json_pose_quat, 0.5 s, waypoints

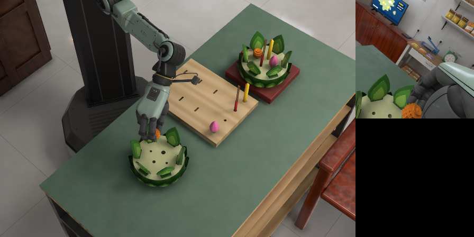R 663 74 148, 20 -12 -97, 68 -70 23, 28, tips 20 32 149, 31 79 150, 8 79 150, -14 51 67. Base. Camera 1549 -83 1480, -56 15 -81, 27 96 -1
{"arm": {"position": [0.663, 0.074, 0.148], "rotation": [0.094, 0.918, 0.378, 0.072], "gripper": 0.028, "thumb": [0.020, 0.032, 0.149], "index": [0.031, 0.079, 0.150], "middle": [0.008, 0.079, 0.150], "ring": [-0.014, 0.051, 0.067]}, "base": [0.000, 0.000, 0.000]}

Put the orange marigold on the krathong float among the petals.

{"arm": {"position": [0.668, 0.056, 0.110], "rotation": [0.080, 0.954, 0.288, -0.008], "gripper": 0.013, "thumb": [0.023, 0.047, 0.146], "index": [0.030, 0.070, 0.148], "middle": [0.008, 0.073, 0.148], "ring": [-0.014, 0.051, 0.068]}}
